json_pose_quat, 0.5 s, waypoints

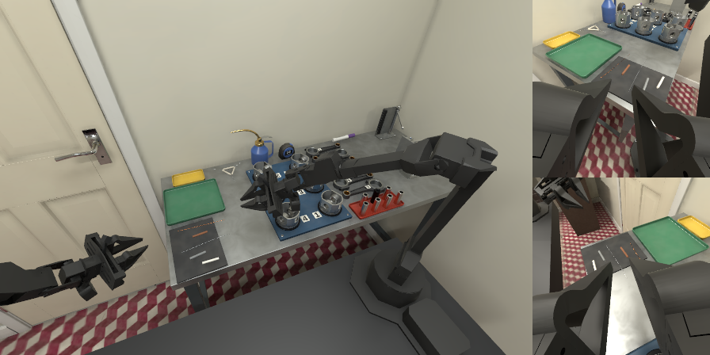R 363 -151 166, 30 81 -50, 95 -26 15, 21. L 353 146 122, 46 -77 -43, -88 -43 -17, 26. Camera -128 -30 695, 71 -27 -65, -36 -93 0
{"right": {"position": [0.363, -0.151, 0.166], "rotation": [0.248, -0.665, -0.557, -0.432], "gripper": 0.021}, "left": {"position": [0.353, 0.146, 0.122], "rotation": [0.217, 0.693, -0.486, 0.487], "gripper": 0.026}}

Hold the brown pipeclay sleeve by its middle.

{"right": {"position": [0.455, -0.081, 0.047], "rotation": [0.247, -0.689, -0.631, -0.256]}, "left": {"position": [0.420, 0.005, 0.050], "rotation": [0.250, 0.698, -0.607, 0.284]}}
